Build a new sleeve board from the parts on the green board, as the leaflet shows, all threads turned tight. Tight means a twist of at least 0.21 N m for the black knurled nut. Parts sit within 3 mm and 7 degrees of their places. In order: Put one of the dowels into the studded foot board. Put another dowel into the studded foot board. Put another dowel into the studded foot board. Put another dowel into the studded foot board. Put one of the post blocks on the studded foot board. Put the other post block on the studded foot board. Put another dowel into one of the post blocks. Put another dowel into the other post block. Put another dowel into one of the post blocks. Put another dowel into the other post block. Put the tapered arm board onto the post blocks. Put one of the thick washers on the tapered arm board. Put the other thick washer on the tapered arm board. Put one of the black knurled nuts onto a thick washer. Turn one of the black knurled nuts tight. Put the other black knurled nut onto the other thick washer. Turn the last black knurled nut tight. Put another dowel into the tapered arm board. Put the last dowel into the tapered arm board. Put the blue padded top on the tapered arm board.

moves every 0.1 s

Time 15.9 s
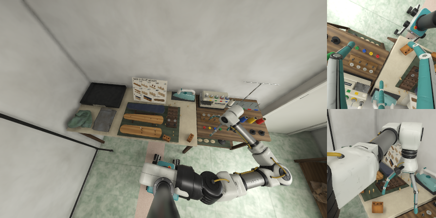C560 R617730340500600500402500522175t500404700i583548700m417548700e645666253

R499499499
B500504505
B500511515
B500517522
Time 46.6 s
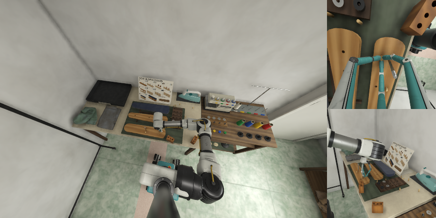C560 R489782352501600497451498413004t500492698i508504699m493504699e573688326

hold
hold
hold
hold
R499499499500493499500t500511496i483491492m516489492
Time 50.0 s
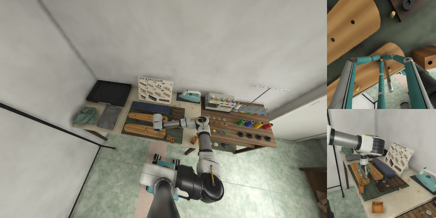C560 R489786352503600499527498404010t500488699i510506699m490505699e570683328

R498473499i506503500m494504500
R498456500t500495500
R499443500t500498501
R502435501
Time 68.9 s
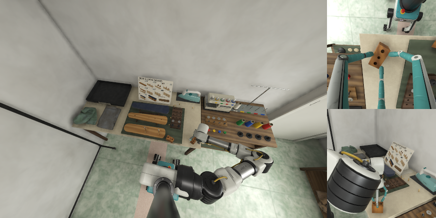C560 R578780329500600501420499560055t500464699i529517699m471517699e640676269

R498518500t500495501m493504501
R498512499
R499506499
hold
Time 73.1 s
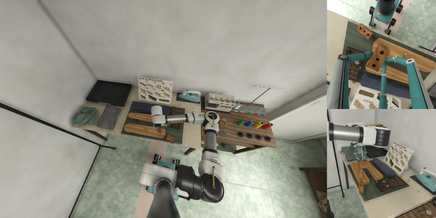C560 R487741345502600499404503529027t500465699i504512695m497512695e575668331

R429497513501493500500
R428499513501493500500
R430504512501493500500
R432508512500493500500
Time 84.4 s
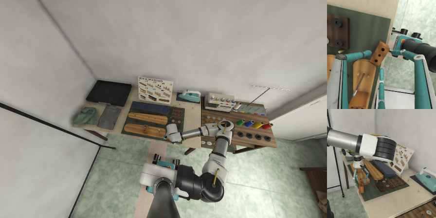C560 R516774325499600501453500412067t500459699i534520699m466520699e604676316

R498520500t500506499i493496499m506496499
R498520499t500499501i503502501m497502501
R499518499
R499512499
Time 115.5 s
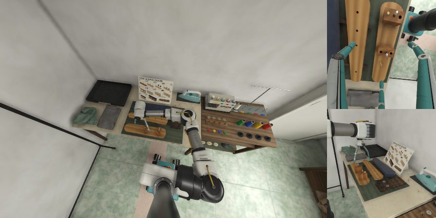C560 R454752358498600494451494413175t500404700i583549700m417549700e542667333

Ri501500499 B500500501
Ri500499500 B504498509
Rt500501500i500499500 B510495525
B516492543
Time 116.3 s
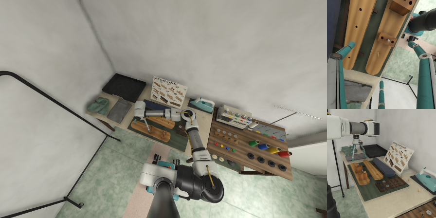C560 R454752358498600494451494413175t500404700i583548700m416549700e543667331

B522491557
B517493543
B510496526
hold
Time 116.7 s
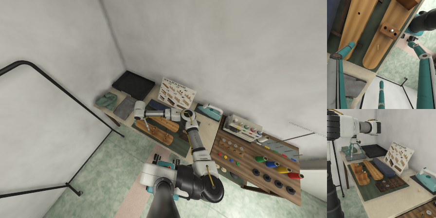C560 R453752357498600494451494413175t500404700i583548700m416549700e541667332

hold
hold
hold
hold
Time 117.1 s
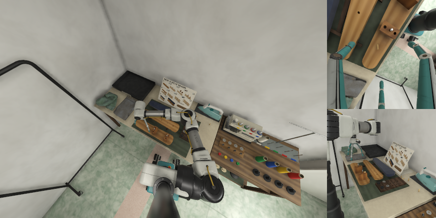C560 R454752358498600494451494413175t500404700i583548700m416549700e542667333

hold
hold
R498502502500510499500t500504500i496498500m504497500
R497506504500520499500t500510500i491495500m509494500
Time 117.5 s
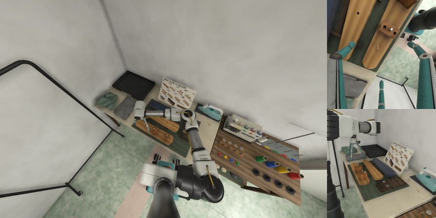C560 R454752358499600494447494415174t500407700i581547700m419547700e541667333

R497508505500530498500t500512500i490494500m509494500
R498509504500535498500t500511500i490494500m509495500
R499509502500538498500t500511500i490494500m509495500
R499510501500539498500t500511500i490494500m509495500e496507499
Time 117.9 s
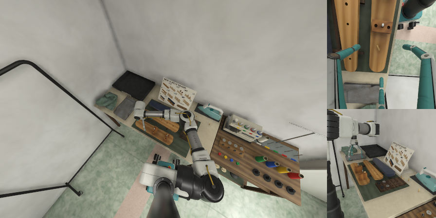C560 R453756360499600494418496443143t500423700i567539700m432539700e540670332

R499510501501540498500t500511500i490494500m509495500e497506499
R499510501501540498500t500511500i490494500m509495500e496507499
R499510500500540498500t500511500i490494500m509495500e498508498
R499510500500540498500t500511500i490494500m509495500
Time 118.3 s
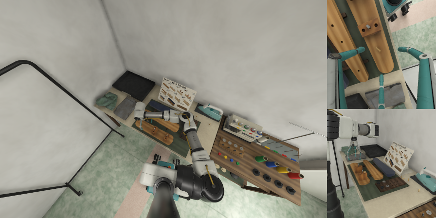C560 R453759361499600495401498486115t500437700i554531700m443533700e539672332

R499510500500540498500t500511500i490494500m509495500
R499510500500539498500t500512500i490494500m509495500
R499510500500539498500t500512500i490494500m509494500
R499510500500539498500t500512499i490494498m510494500
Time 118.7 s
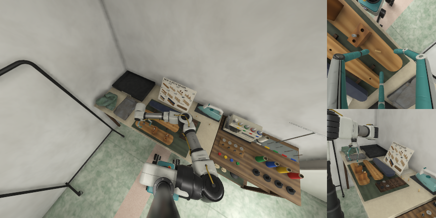C560 R453763361499600496405500532086t500452700i542524700m454526700e538675331

R499510499501540498500t500512488i489494488m510494500e498508498
R499510500501540498500t500512477i490494478m510494491
R500510499501540498500t500512471i490494472m511494481
R499510500500540499500t500511480i491495480m510494471
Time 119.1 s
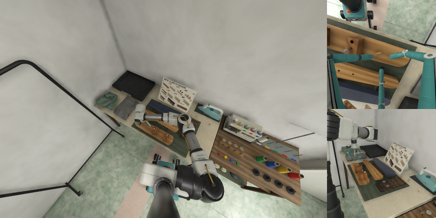C560 R453766361500600497430502571051t500469672i526515673m469517686e538678330

R500510499500540499500t500511491i491495490m509495477
R500510500501540499500t500510498i492496497m508495487
R500510499501540499500t500506500i495497499m509495496e498510497
R499510500501540499500t500505500i495497500m506497499e499510496
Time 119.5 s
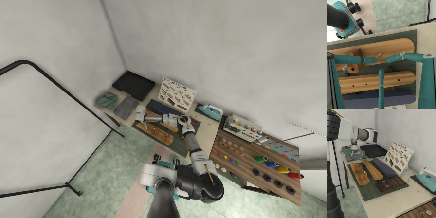C560 R453770361499600497469502595029t500480668i518510668m480511668e537683329

R499510499500540499500i497498500m505497499e497510496
R499511499500539499500t500502499i498499499m502499499e497511496
R500510499500539499500t500503498i497498498m504498498
R500510499501540499500t500500499i499500500m502499500
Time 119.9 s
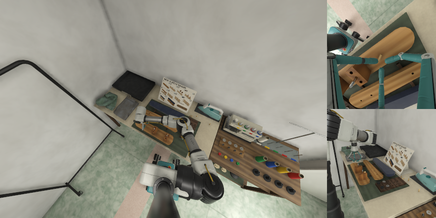C560 R452774361499600497515503599021t500484666i514508666m485509666e537686327

R500510499501540499500t500499501i500500501
R500510499501540499500
R500510499501540499500
R499510499501540499500e497511494
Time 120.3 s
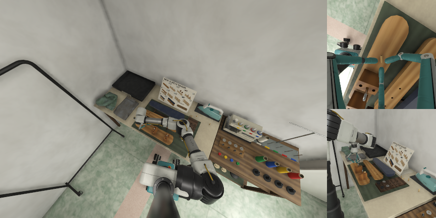C560 R453778361499600499558501581022t500482668i515508668m485509667e536691325

R499510499501540499500e497511494
R499510499501539499500e497511494
R500510499500539500500e497513494
R500510499500540500500
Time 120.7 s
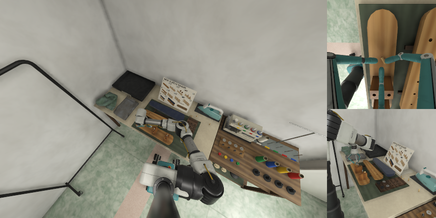C560 R452781362500600499588501547022t500482668i515508668m485509667e535695323

R500510499501540500500
R500511499501538499500
R500515499501529499500
R500518499501518500500
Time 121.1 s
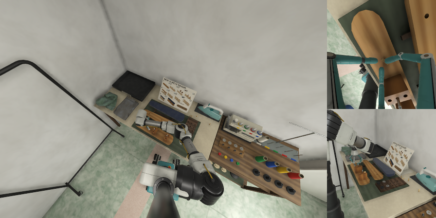C560 R453785362500600500599500511022t500482668i515508668m485509667e534700320

R499515499
R499507499501503500500
hold
hold
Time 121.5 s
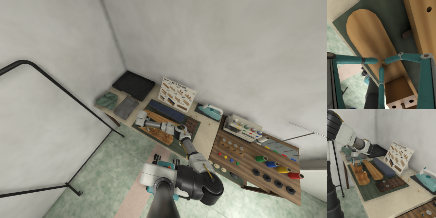C560 R453789362500600500600500504022t500482668i515508668m485509667e533702319

R500499499
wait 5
R500503498499501500500
R501506498499502500500e499500500
R501510497e499501499
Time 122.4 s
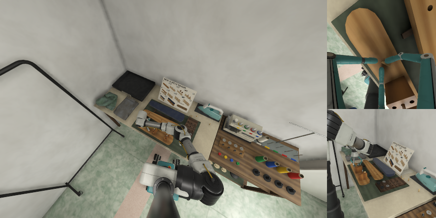C560 R453790361500600500600500503022t500482668i515508668m485509667e533702319

R501510498500502500500
R501510499
R500508499
R500505499
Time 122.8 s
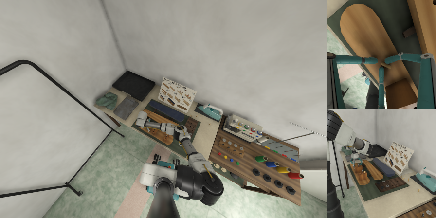C560 R453793361500600499600500501022t500482668i515508668m485509667e532703318

hold
hold
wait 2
Rt500503500i497499500m502499500
Rt500505500i496498500m504498500
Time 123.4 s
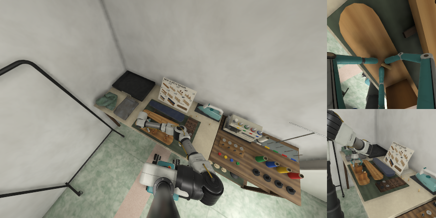C560 R453794361500600499600500501019t500484668i513508668m486508667e532704318

Rt500505500i496497500m504498500
Rt500505500i496497500m504498500
Rt500501500i499499500m501499500
Rt500502499i497499499m502498499
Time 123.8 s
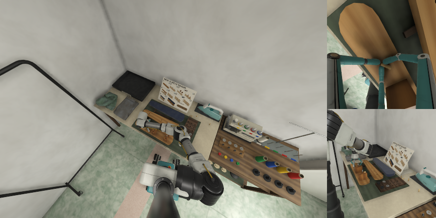C560 R453794361500600499600500501010t500489667i510505668m489506667e532704318

Ri498499498
Rt500502499i497499498m503498498
R499500499m503499499
hold
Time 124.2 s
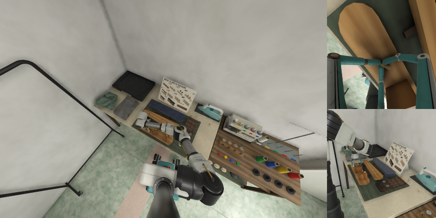C560 R453794361500600499600500501007t500491666i509505666m490504667e532704318

R500500499
R500500499
hold
hold
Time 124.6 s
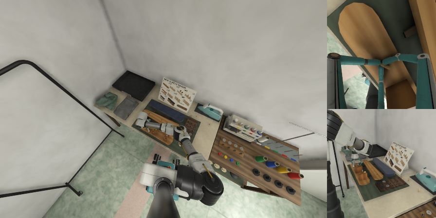C560 R453794361500600499600500501007t500491666i509504666m490504667e532704318

R500497499
R500495499
R500492499
R499491499
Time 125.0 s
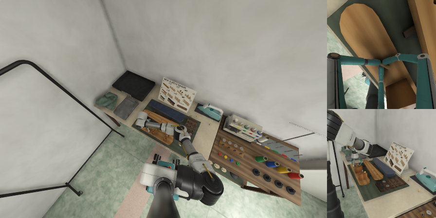C560 R453793361500600499600500501007t500491666i509505667m490504667e533703318

R499492499
hold
hold
hold
R500488500500500501500
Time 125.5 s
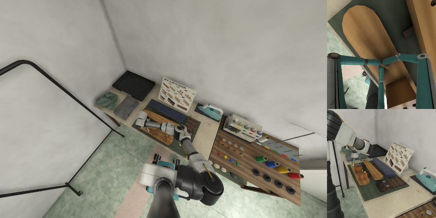C560 R453792361500600499600500501007t500491666i509505667m490504667e533703318

R501478500499499503500
R503472500496496508500
R505473499493493513500
R508474499491491517500
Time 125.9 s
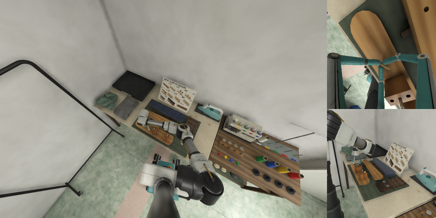C560 R453784361493600496600508505007t500491666i509505667m490504667e539702320

R509474499490490519500e539500504
R510475498491490520500e539501502
R511476498491490521500
R512478496492491521500
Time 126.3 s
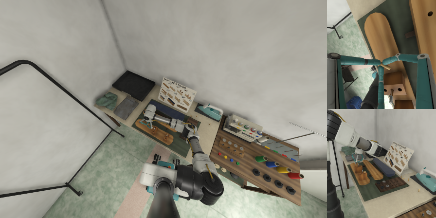C560 R455776360472594483594531514007t500491666i509505667m490504667e552702321

R514479495492491521500
R515480494493491521500
R515481494493491522500
R516482494494492522500
